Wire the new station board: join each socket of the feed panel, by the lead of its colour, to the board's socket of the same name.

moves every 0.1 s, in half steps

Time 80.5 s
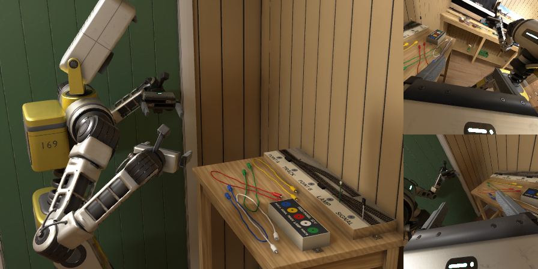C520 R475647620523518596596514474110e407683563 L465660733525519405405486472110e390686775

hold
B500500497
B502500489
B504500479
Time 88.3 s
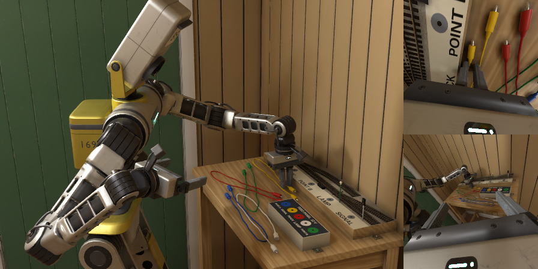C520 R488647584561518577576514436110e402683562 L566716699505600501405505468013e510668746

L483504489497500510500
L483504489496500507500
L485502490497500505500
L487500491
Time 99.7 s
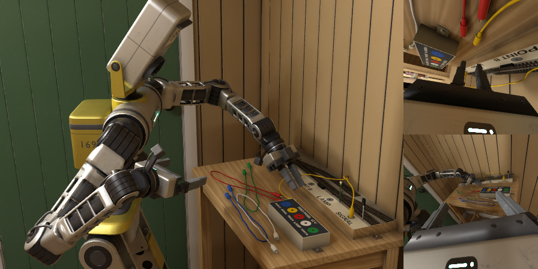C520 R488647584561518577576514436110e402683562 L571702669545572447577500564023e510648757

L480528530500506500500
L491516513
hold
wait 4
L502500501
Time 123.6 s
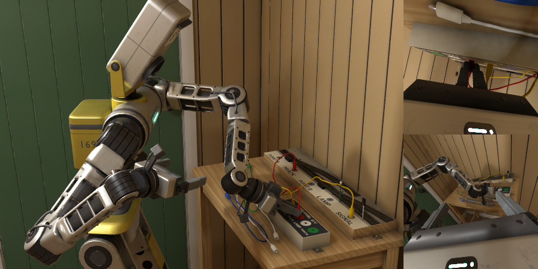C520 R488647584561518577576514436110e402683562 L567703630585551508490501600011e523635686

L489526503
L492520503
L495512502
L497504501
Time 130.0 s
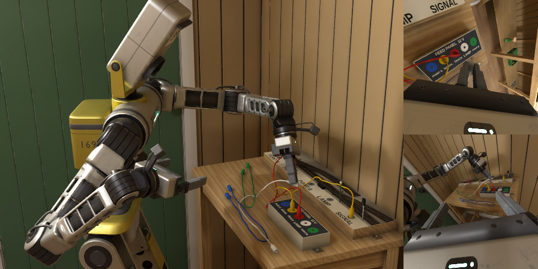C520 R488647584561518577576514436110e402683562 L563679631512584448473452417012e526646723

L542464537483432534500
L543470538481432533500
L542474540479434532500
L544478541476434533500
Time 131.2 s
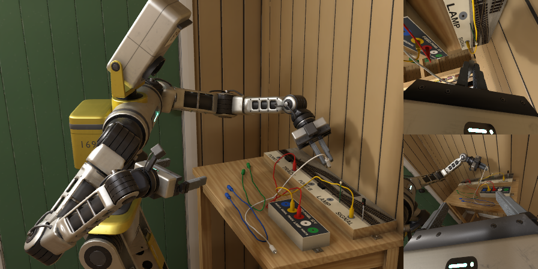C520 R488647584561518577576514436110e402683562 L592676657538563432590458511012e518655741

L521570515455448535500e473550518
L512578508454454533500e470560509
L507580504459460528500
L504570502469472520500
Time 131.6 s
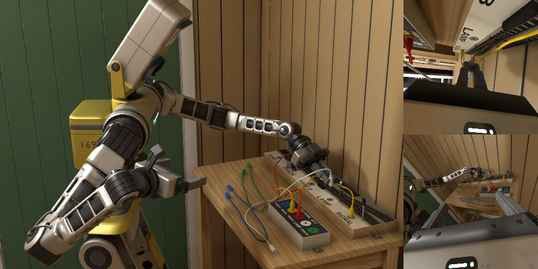C520 R488647584561518577576514436110e402683562 L595694659550549429584494555012e512667743

L502552501483486511500
L500528500494494504500
hold
hold
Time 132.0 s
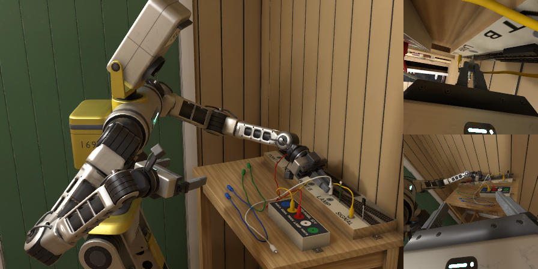C520 R488647584561518577576514436110e402683562 L595700659552547428581500558012e510672743

hold
L500506500
L501514498
L498520499
L497522501
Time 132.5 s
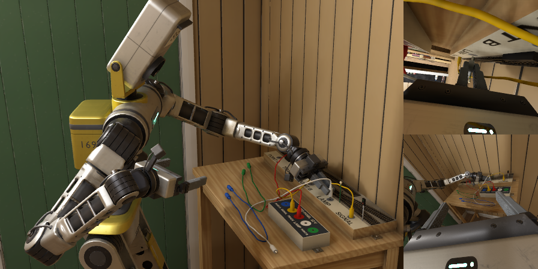C520 R488647584561518577576514436110e402683562 L595702659552547428581499558012e509673742

L496522503
L494526504
L493532505
L492540507
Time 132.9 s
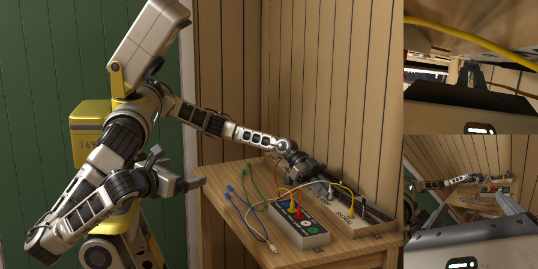C520 R488647584561518577576514436110e402683562 L595704659553544428581499559012e508675742

L489546508
L486550509
L486552509
L487550507
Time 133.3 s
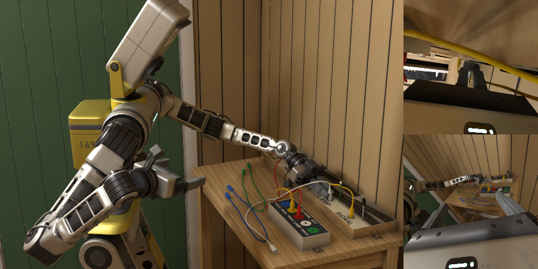C520 R487647584562518577576513436110e402683562 L595705659554541427581498559012e507676741

L491540504
L496526503
L499510502
L500498500
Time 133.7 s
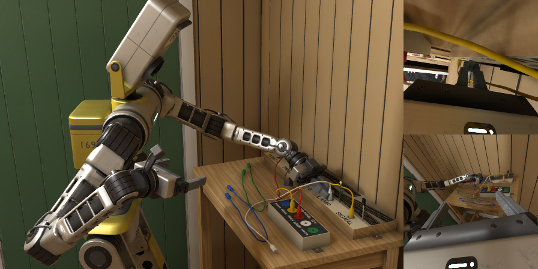C520 R488647584561518577576514436110e402683562 L595705659553545428581499559012e508675741

L500496500
hold
hold
hold
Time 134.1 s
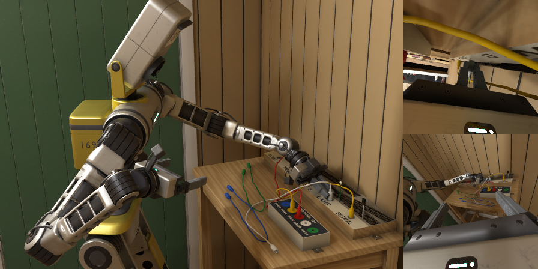C520 R488647584561518577576514436110e402683562 L595705659552547428581499558012e509674741

hold
L500494500500500500512
hold
L499498502
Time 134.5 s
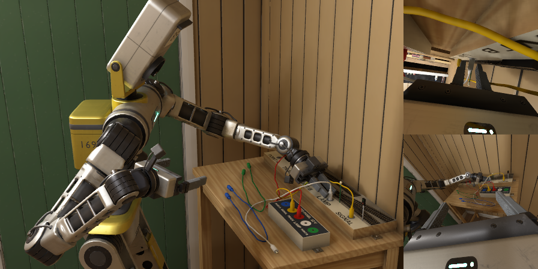C520 R488647584561518577576514436110e402683562 L596703659552547428581499558024e509674741

hold
L494496508
L481480519
L468460522508506493500
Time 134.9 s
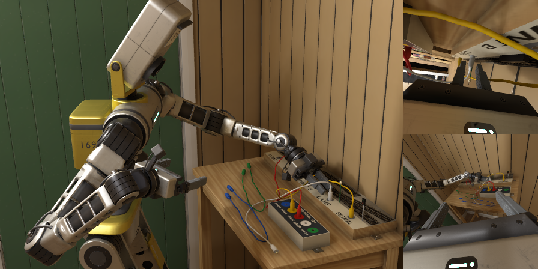C520 R488647584561518577576514436110e402683562 L593701662552547429581498558024e508673744

L459442510523518482500
L455438488534530473500
L454448467542540466500
L455462457546544463500
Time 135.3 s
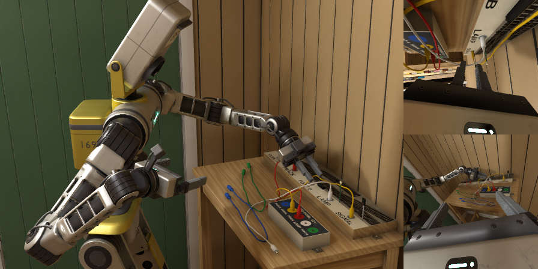C520 R488647584561518577576514436110e402683562 L583688658546556431589466532024e509665750

L459470452544546462500e529462483
L463478449540548462500e530464477
L464484448538550461500
L463490449538552461500
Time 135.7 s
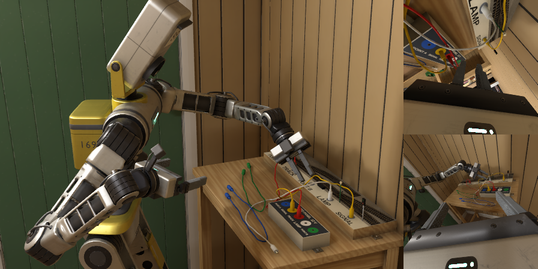C520 R488647584561518577576514436110e402683562 L574684646539564434577438484024e515658745

L467492451537552463500
L468494452535552462500
L468498452534554461500
L467500451531556462500
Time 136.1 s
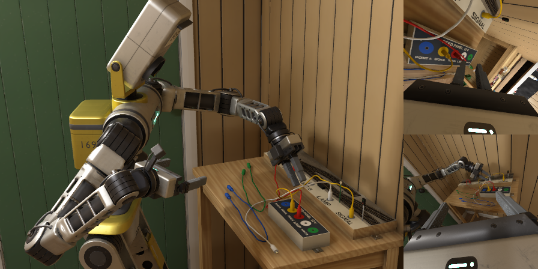C520 R488647584561518577576514436110e402683562 L567683636532571438540430441024e521652737

L469502450528556463500
L469504450528558463500
L469506450526558462500e516474461
L469508450525558461500
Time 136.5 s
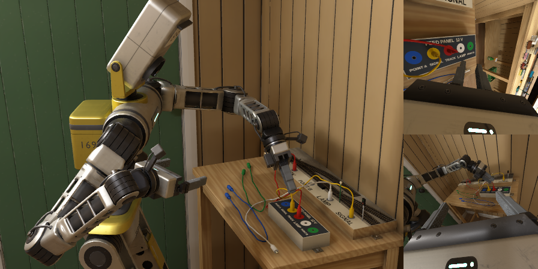C520 R488647584561518577576514436110e402683562 L561684626527575440496439421024e525647728

L469512450523560460500
L468516450522560462500
L468520448520560461500
L468526448518560460500
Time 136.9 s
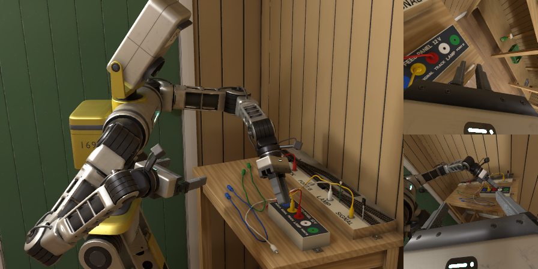C520 R488647584561518577576514436110e402683561 L553688613523578442438465429024e527645717

L467532447517560462500
L468542448517560464500
L473554452515558463500
L479558467509546469500
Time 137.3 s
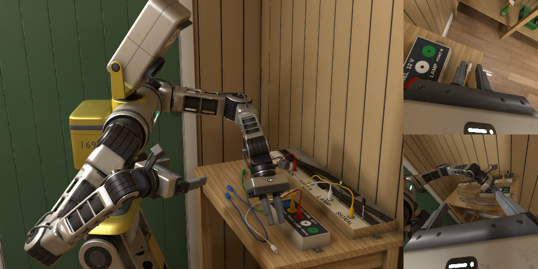C520 R488647584561518577576514436110e402683561 L547698602519579442408494462024e527646706

L489552483505526482500
L495538493502512492500
hold
hold
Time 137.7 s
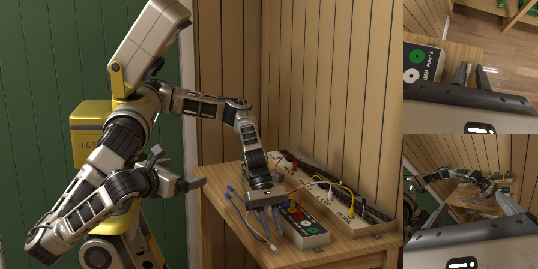C520 R488647584561518577576514436110e402683561 L546705600519579441405500470024e526650703

hold
hold
L500518500
L500534500
L500538500e496512494
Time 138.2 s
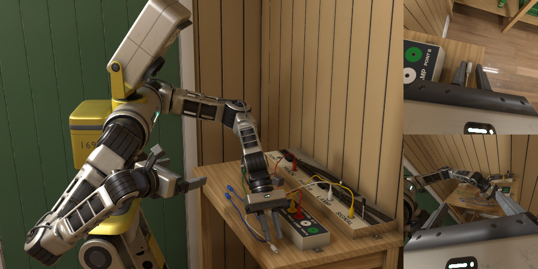C520 R488647584561518577576514436110e402683561 L546709601519579442405500470024e525652703

L500534500
L500528500
L500522500
hold
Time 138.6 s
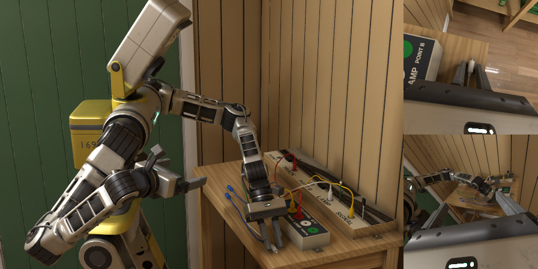C520 R488647584561518577576514436110e402683562 L546715601519579441405500470024e525654702

L500504500
hold
hold
L500504500502500501477
hold
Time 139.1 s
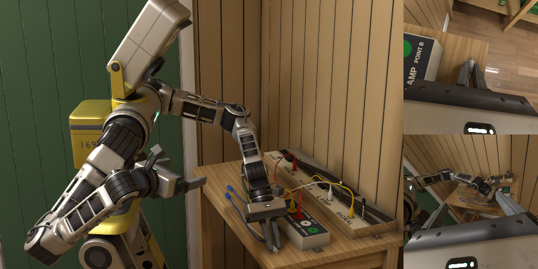C520 R488647584561518577576514436110e402683562 L546715601519579442405500470012e525654702

hold
hold
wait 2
L502478501505506491500
L505452503508514480500
